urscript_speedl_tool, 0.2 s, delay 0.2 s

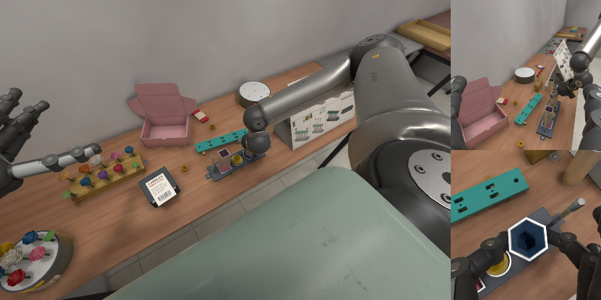R 111 631 465, 5 80 60, 100 -6 -1, 31, tips 0 -24 144, 23 78 145, 0 25 146, -23 78 145. L -281 242 207, 58 8 81, 81 9 -58, 126, tips 0 76 145, 23 -101 130, 0 -74 147, -23 -101 130. Base. Head -30 56. Camera 1534, 0 83 55, 100 0 0

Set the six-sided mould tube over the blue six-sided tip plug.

speedl(in_tool([0.000, 0.000, 0.000, 0.00, 0.00, 0.00]), a=5) # right
rq_move(221) # right
set_thumb([0.000, 0.000, 0.000]) # right
set_index([0.000, 0.000, 0.000]) # right
set_middle([0.000, 0.000, 0.000]) # right
set_ring([0.000, 0.000, 0.000]) # right
speedl(in_tool([0.000, 0.000, 0.002, 0.00, 0.00, 0.00]), a=5) # left
rq_move(0) # left
set_thumb([0.000, 0.000, 0.000]) # left
set_index([0.000, 0.000, 0.000]) # left
set_middle([0.000, 0.000, 0.000]) # left
set_ring([0.000, 0.000, 0.000]) # left
set_base([0.000, 0.000, 0.00])
set_head([0.00, 0.00])
